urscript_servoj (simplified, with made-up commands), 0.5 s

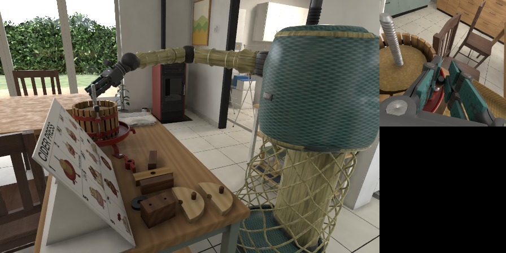R joints 95 57 82 100 72 30 24, 930 -241 1029, 73 43 -53, 51 -86 0, 17. Torso joints 617. Camera 784 795 1239, -27 -90 -35, -96 27 4
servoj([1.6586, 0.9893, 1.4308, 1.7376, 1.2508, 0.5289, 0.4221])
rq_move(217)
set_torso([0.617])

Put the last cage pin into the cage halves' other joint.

servoj([1.6574, 0.9888, 1.4298, 1.7386, 1.2464, 0.5289, 0.4260])
rq_move(183)
